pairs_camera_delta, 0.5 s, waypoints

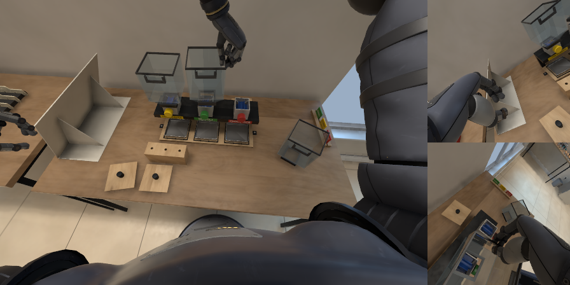R 35 -257 507, -23 51 83, 97 14 18, 0, tips 15 41 124, 24 53 126, 7 54 125, -10 43 56, -22 42 51. L -462 -10 386, 0 29 96, -1 96 -29, 18, tips 15 -30 124, 23 -63 125, 6 -64 125, -10 -40 66, -21 -39 60. Base. Camera 1405, 0 -52 -85

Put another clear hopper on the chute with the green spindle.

R: position x=-6 y=+5 z=+6 rotation rx=+0.0 ry=+1.4 rz=+3.5 grip=+1 thumb thumb_x=+7 thumb_y=+37 thumb_z=-22 index index_x=-5 index_y=-20 index_z=-10 middle middle_x=-2 middle_y=-19 middle_z=-11 ring ring_x=+0 ring_y=-1 ring_z=+0 little little_x=+0 little_y=+0 little_z=+0 | L: position x=+0 y=+0 z=+0 thumb thumb_x=+0 thumb_y=+0 thumb_z=+0 index index_x=+0 index_y=+0 index_z=+0 middle middle_x=+0 middle_y=-1 middle_z=+0 ring ring_x=+0 ring_y=+0 ring_z=+0 little little_x=+0 little_y=+0 little_z=-1 | base forward=+0 left=+0 turn_left=+0.0
